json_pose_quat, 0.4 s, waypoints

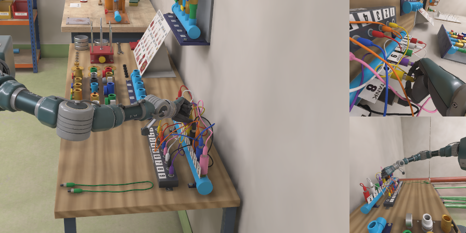R 748 -83 148, 86 0 -50, 1 100 1, 2, tips 14 36 105, 18 61 109, 7 45 62, -11 43 56, -22 42 51. Base. Camera 370 -1563 915, 18 88 -44, 98 -18 5
{"arm": {"position": [0.748, -0.083, 0.148], "rotation": [0.498, 0.005, 0.867, 0.003], "gripper": 0.002, "thumb": [0.014, 0.036, 0.105], "index": [0.018, 0.061, 0.109], "middle": [0.007, 0.045, 0.062], "ring": [-0.011, 0.043, 0.056], "little": [-0.022, 0.042, 0.051]}, "base": [0.000, 0.000, 0.000]}

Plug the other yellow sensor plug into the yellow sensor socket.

{"arm": {"position": [0.748, -0.083, 0.149], "rotation": [0.496, 0.005, 0.868, 0.001], "gripper": 0.012, "thumb": [0.016, 0.028, 0.106], "index": [0.017, 0.067, 0.108], "middle": [0.007, 0.044, 0.067], "ring": [-0.010, 0.040, 0.060], "little": [-0.021, 0.040, 0.054]}, "base": [0.000, 0.000, 0.001]}
